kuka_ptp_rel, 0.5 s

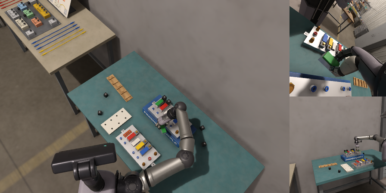R joints 115 69 61 78 -45 -94 -102, 439 -325 1010, 0 -2 -100, -31 95 -1, 20, tips 12 22 104, 19 55 105, 4 55 105, -9 36 47. Torso joints 793. Base. Camera -130 -182 2323, 51 -2 -86, 2 -100 4

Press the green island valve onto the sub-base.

PTP_REL {A1 3.42, A2 3.27, A3 -4.68, A4 22.93, A5 -11.58, A6 29.22, A7 39.90}
GRIP(4.6)
